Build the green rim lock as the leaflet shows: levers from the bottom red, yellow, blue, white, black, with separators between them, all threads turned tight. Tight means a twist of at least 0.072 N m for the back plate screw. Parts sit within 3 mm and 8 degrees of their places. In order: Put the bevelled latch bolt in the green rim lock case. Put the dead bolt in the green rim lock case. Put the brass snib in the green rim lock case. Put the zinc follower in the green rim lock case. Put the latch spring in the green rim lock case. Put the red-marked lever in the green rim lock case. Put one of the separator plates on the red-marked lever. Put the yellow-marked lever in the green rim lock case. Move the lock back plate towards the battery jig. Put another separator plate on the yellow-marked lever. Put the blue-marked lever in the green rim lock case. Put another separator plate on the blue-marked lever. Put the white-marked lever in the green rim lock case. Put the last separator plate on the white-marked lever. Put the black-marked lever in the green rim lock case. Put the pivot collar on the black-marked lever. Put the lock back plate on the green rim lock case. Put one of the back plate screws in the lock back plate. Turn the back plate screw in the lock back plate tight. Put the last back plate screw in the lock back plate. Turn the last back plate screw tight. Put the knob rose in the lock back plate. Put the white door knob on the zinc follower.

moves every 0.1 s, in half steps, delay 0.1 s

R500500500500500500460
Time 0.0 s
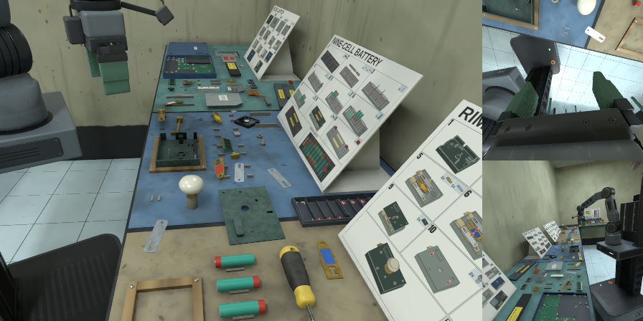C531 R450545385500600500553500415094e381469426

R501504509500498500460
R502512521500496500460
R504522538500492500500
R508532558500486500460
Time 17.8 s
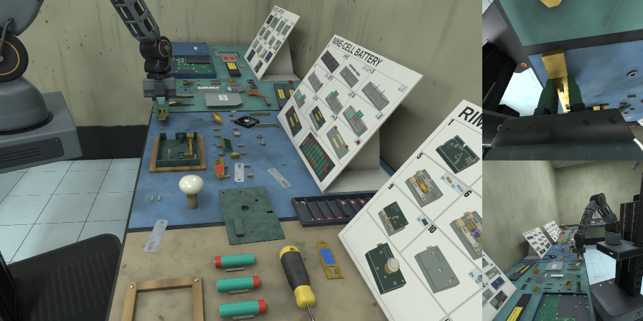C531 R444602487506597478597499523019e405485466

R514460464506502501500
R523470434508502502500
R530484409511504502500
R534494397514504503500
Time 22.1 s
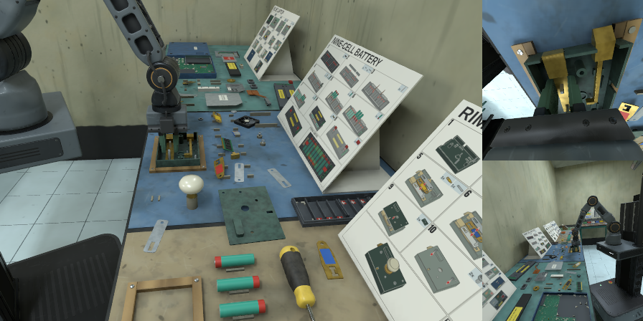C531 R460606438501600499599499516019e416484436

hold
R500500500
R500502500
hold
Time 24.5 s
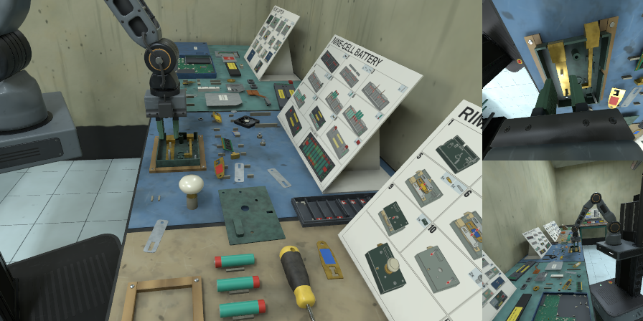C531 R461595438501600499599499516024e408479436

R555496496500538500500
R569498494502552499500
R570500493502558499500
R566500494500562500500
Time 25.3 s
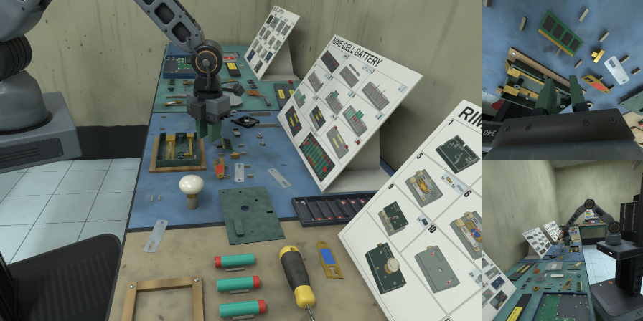C531 R488595436500600500580500439024e422489435

R569500494500558500500
R569502494500554500500
R555502496502538499500
R535500498502520499500
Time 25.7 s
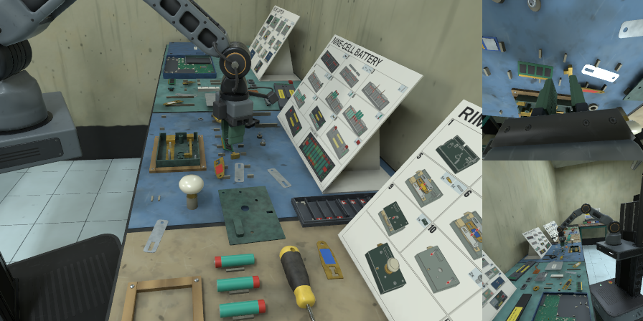C531 R503595435499600500547500412024e431499434

R516500499500510500500
R506500498
R500500500
hold
hold
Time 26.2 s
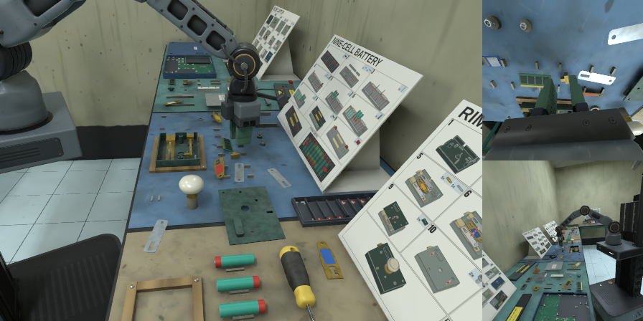C531 R506595434499600500541500409024e433502434

hold
hold
R491514494
R483528490
R487532492
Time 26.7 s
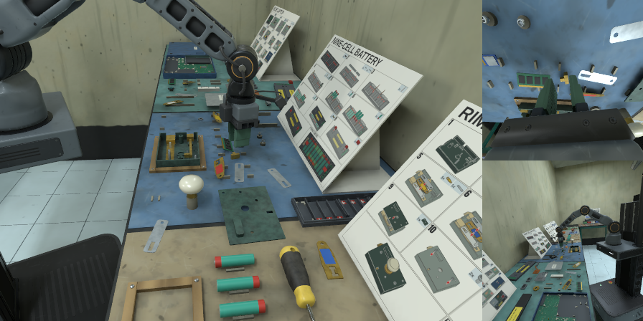C531 R505597434499600500542500409024e433502433

R493530497
R497528499
R499524498
R500514500
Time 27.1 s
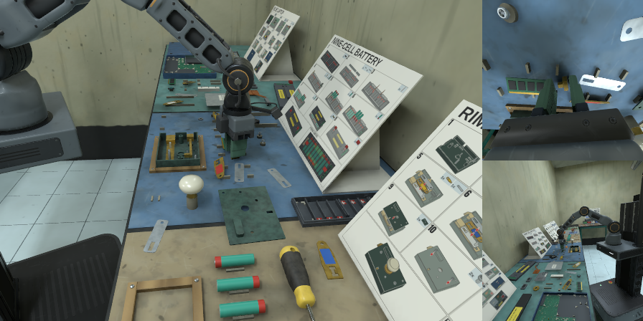C531 R503603433500600500542500409024e434504433

hold
hold
hold
R500500500500500500476
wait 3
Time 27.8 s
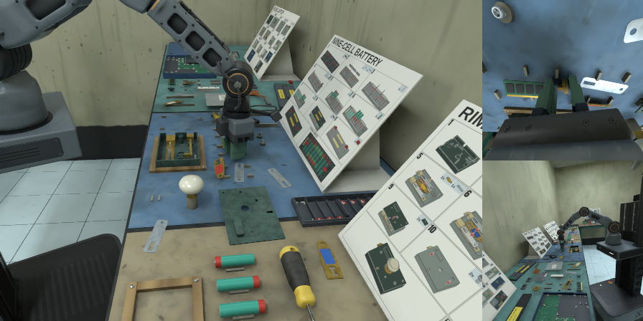C531 R503605433500600500542500409024e435505433

hold
hold
hold
hold
R500486500
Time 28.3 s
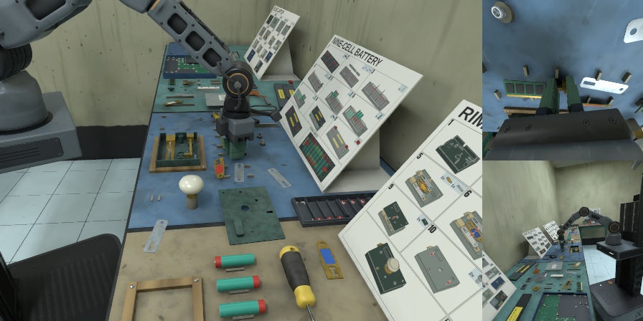C531 R503605433500600500542500409016e435505433

R498470501500504500500
R492464503500520500500
R486468505500538500500
R480476506500552500500
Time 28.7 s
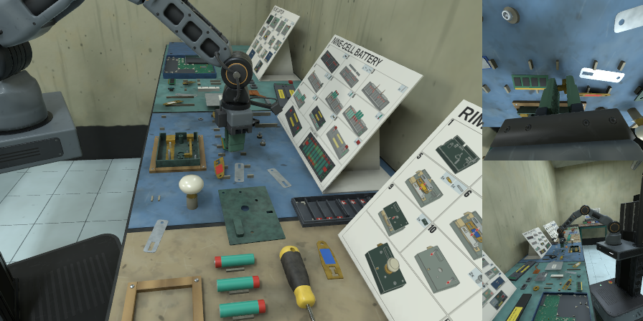C531 R502599433500600500531500405016e433502433

R474482508500558500500
R472488509500558500500
R472492509500560500500
R474496508500560500500
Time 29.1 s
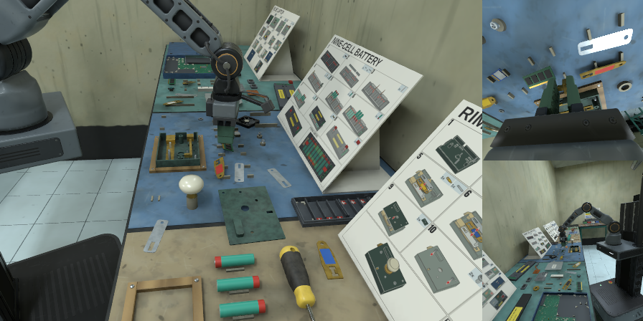C531 R496595435500600500487500401016e428496434

R476496507500558500500
R474498508501558502500
R474498508500560500500
R474500508500560500500
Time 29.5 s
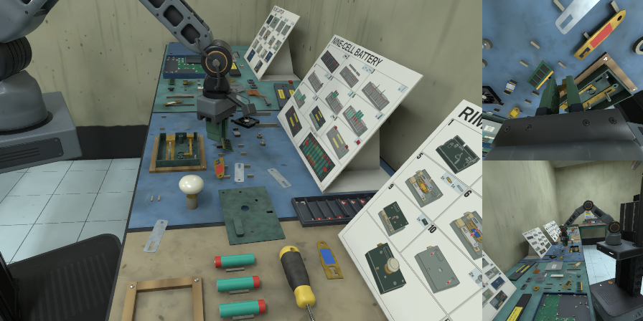C531 R491595437500600500445500417016e425492435

R472500509500558500500
R471502510500558500500
R470502509500560500500
R468504510501558502500
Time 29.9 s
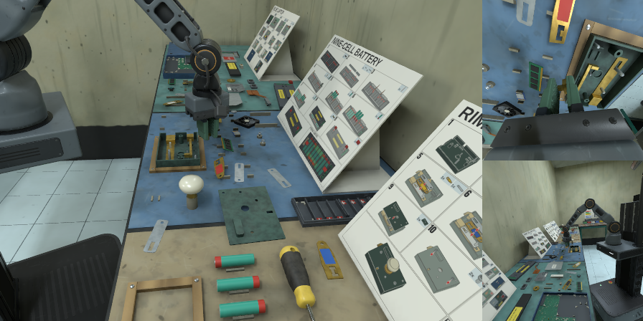C531 R484595439501600500414500450016e422489436

R470504509501550502500
R476506507500536500500
R486506505500520500500
R494506502500510500500
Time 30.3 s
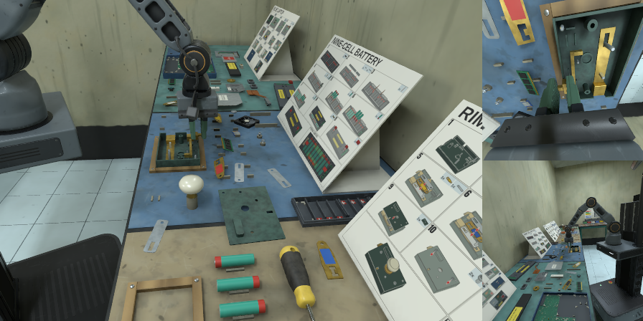C531 R478596440500600500402500481016e419486436

R498502501
hold
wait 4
R501502502
R499502503
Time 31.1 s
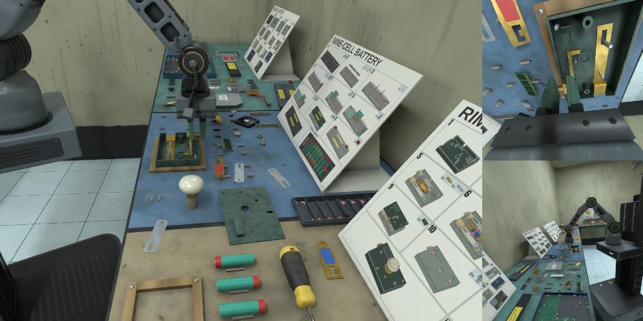C531 R478596441500600500401500483016e419486437

hold
R500500500
R500502500
R500504500
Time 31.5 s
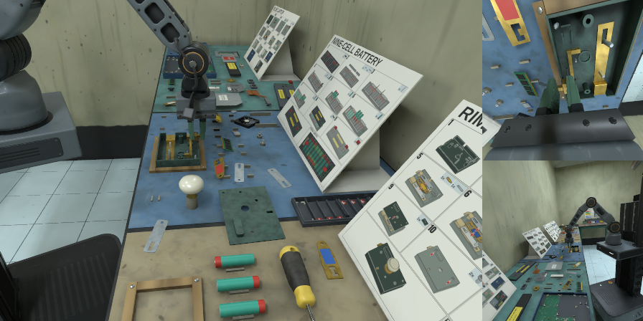C531 R478597441500600500401500483016e419487437

R500506500
R500506500
R500506500
R500510500
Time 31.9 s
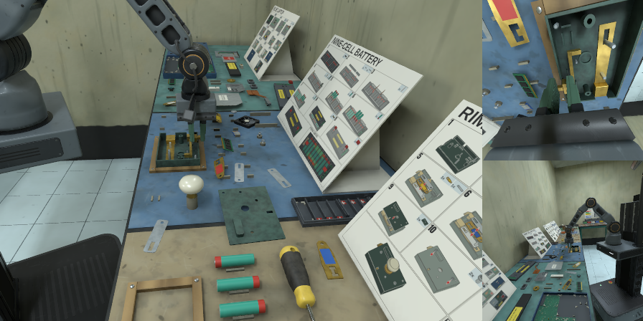C531 R478598441500600500401500483016e420487437

R500512500
R500510500
R500506500
hold
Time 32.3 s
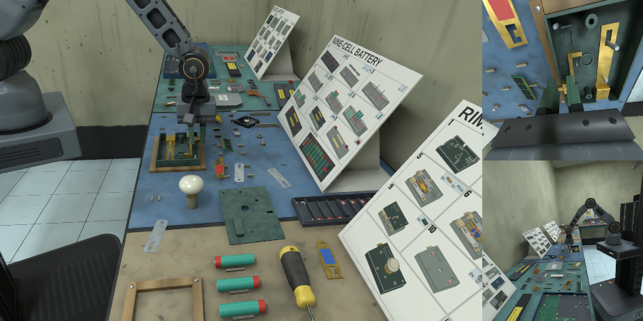C531 R478600441501600500401501483016e421488437

hold
R500502500
R500498500
hold
R501498497
R501502497
R500506500
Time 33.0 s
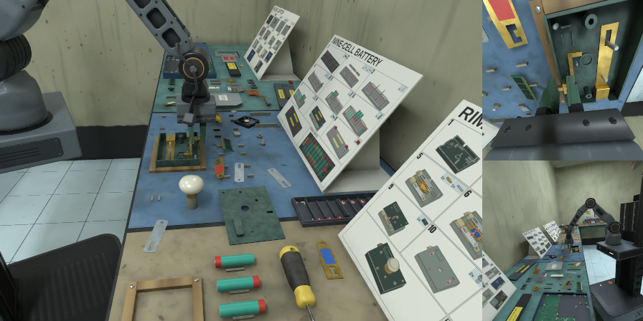C531 R478600441500600500401500483016e420488437

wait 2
R500502500
R500498500
R499498503
hold
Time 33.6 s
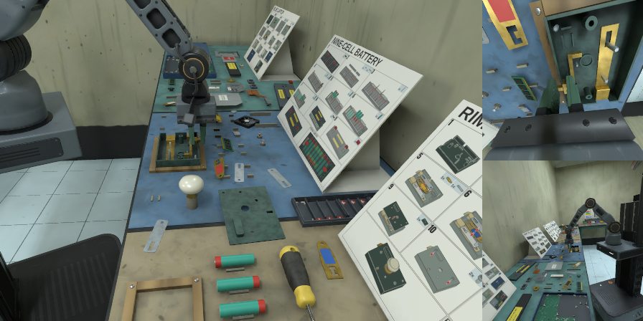C531 R478600441500600500401500483016e421488437

R499502503
R501506502
hold
R500504500
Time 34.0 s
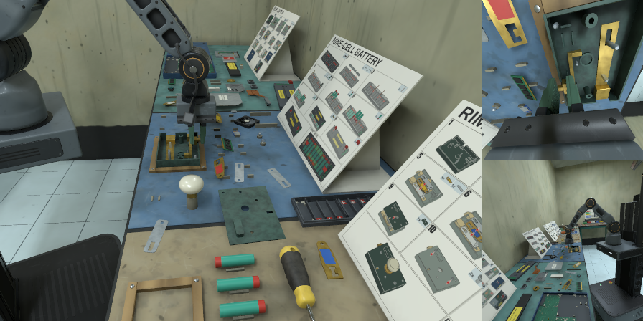C531 R478600441500600500401500483016e421488437

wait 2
R500502500
R500498500
R501498497
R501500494
R499502496
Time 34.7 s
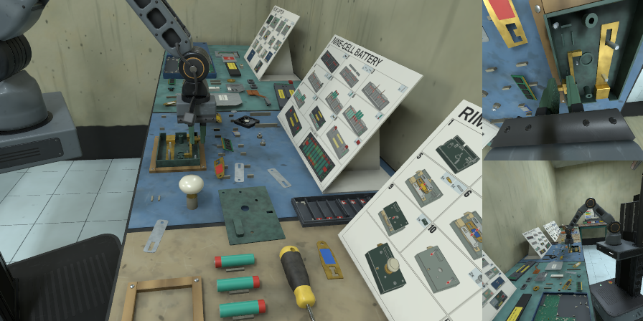C531 R478600441500600500401500483016e420488437

R500504500
R500504500
hold
hold
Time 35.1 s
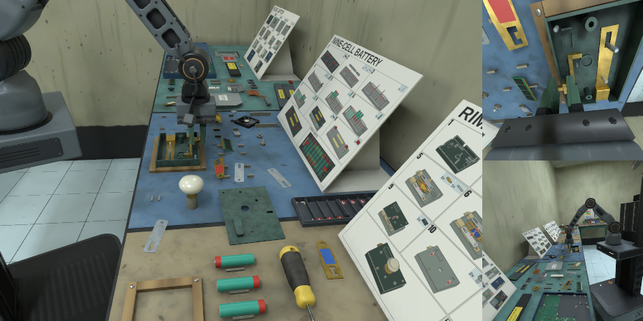C531 R478600440500600500401500483016e421488437

R500502500
R500498500
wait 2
R502502499
R501506497
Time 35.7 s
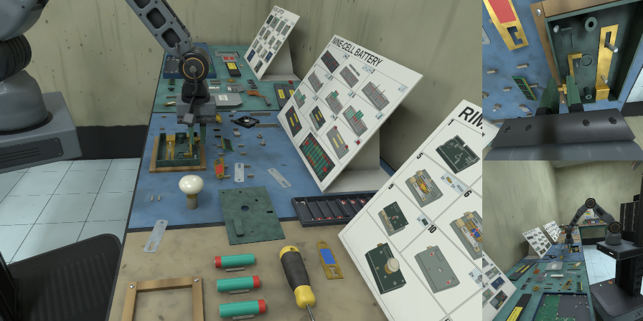C531 R478600440500600500401500483016e420488437

hold
hold
hold
R500506500
R500512500
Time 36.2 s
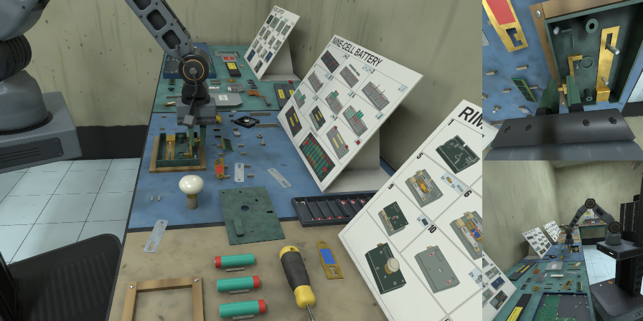C531 R478600440500600500401500483016e421488436

R501514502
R500512500
hold
R500502500
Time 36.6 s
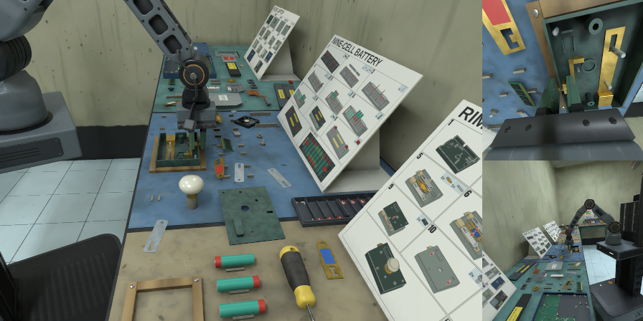C531 R478603440500600500401500483016e422490437

hold
hold
R500500500500500500510
R500500500500500500506
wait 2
R500498500
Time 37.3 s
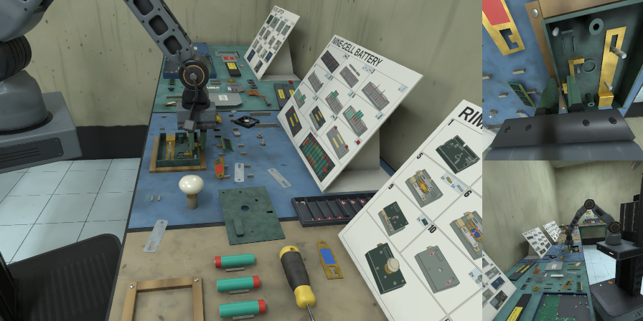C531 R478603440500600500401500483021e423490437

R500488500
R500478500
R500468500
R500460500
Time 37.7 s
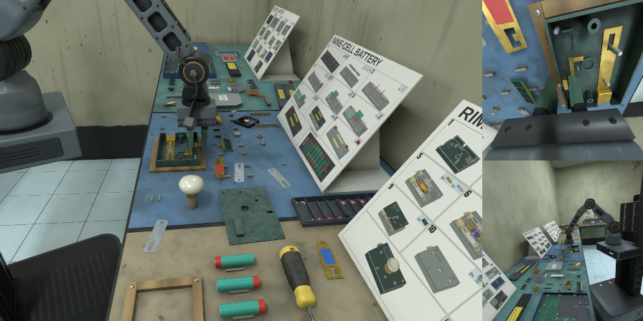C531 R478601440500600500401500483022e421489437

R500466500
R500476500
R500490500
hold
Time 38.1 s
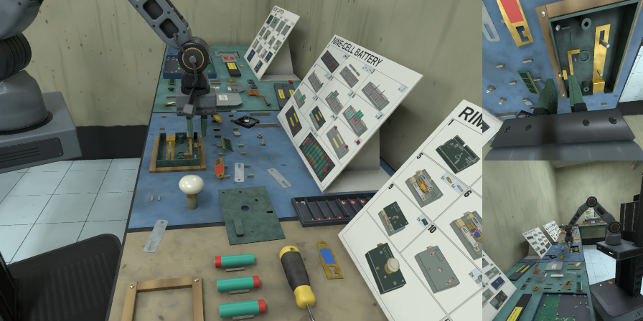C531 R478594440500600500401500483022e417485436

hold
R490498490500504500500
R479494476500508500503
R462488458500512500500
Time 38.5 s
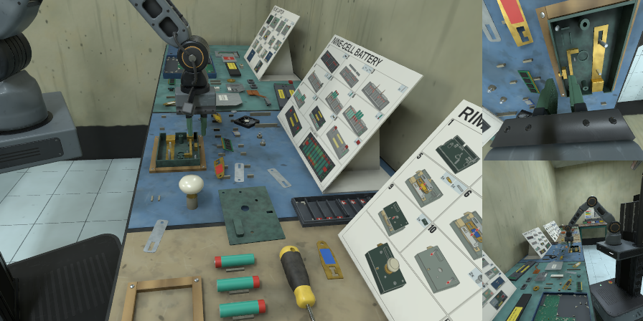C531 R477593439500600500401500484022e417485436

R448484441500520500500
R436480427500528500500
R428478419498536501500
R424478416498540501500
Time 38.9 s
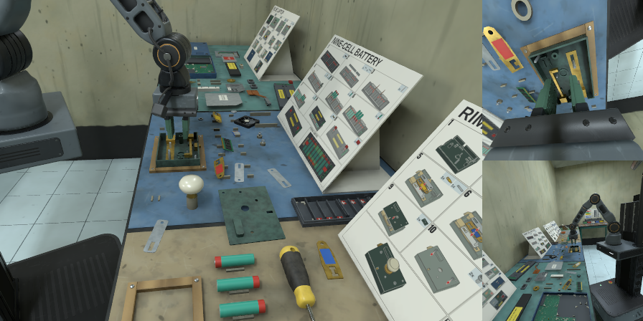C531 R466590427501600500400501499025e408479431

R423478415500544500500
R423478415500546500500
R423478415499546503500
R424478414499546503500
